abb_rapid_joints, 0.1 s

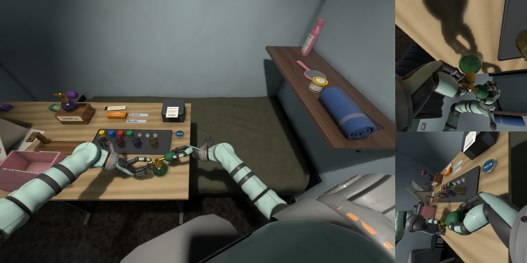R joints 3 14 -9 93 96 -58 62, 430 -86 93, 1 100 6, 82 2 -56, 28, tips 15 16 105, 17 57 105, 4 57 105. L joints 50 33 -65 69 147 -77 143, 432 8 96, -6 -100 0, 52 -3 85, 3, tips 14 -32 103, 20 -47 104, 5 -49 104. Torso joints 327. Base. Head -24 48. Camera 90 -33 652, 57 -27 -77, -41 -91 2
T_ROB_R: MoveAbsJ [3.0,14.2,-9.4,93.1,96.2,-58.3,62.2], vmax, fine, tool0;
T_ROB_R: g_MoveTo 28.1;
T_ROB_R: Set_thumb [14.7,16.3,104.5];
T_ROB_R: Set_index [17.4,56.7,105.4];
T_ROB_R: Set_middle [4.1,57.4,104.8];
T_ROB_L: MoveAbsJ [50.5,33.5,-64.6,68.7,146.7,-77.4,142.5], vmax, fine, tool0;
T_ROB_L: g_MoveTo 3.3;
T_ROB_L: Set_thumb [13.7,-32.0,103.1];
T_ROB_L: Set_index [20.2,-47.3,104.4];
T_ROB_L: Set_middle [5.2,-48.5,104.2];
Set_torso [326.9];
Set_base [0.0,0.0,0.0];
Set_head [-24.1,48.0];

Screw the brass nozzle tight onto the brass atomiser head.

T_ROB_R: MoveAbsJ [3.0,14.2,-9.4,93.1,96.1,-58.3,62.3], vmax, fine, tool0;
T_ROB_R: g_MoveTo 12.9;
T_ROB_R: Set_thumb [17.6,43.3,96.5];
T_ROB_R: Set_index [16.7,38.6,99.3];
T_ROB_R: Set_middle [4.1,48.7,101.1];
T_ROB_L: MoveAbsJ [43.8,38.2,-60.5,83.4,123.5,-58.1,129.4], vmax, fine, tool0;
T_ROB_L: g_MoveTo 0.0;
T_ROB_L: Set_thumb [13.7,-46.0,98.1];
T_ROB_L: Set_index [18.2,-41.3,102.4];
T_ROB_L: Set_middle [5.2,-41.5,102.2];
Set_base [0.0,-0.1,0.0];
Set_head [-24.0,47.9];
